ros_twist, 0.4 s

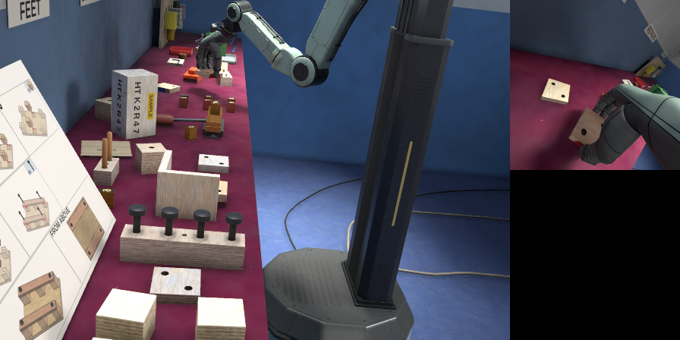R 511 -371 86, 0 0 -100, 62 -79 0, 67, tips 20 12 149, 27 98 150, 5 98 150, -17 98 146. Base. Camera 429 1662 478, -6 -93 -35, -99 2 11

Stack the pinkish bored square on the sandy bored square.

twist: {linear: {x: -0.082, y: -0.025, z: 0.130}, angular: {x: 0.01, y: 0.01, z: -0.17}}
gripper: {position: 0.053}
thumb: {thumb_x: 0.000, thumb_y: 0.000, thumb_z: 0.000}
index: {index_x: 0.000, index_y: 0.000, index_z: 0.000}
middle: {middle_x: 0.000, middle_y: 0.000, middle_z: 0.000}
ring: {ring_x: 0.000, ring_y: 0.000, ring_z: 0.000}
cmd_vel: {linear: {x: 0.000, y: 0.000}, angular: {z: 0.000}}
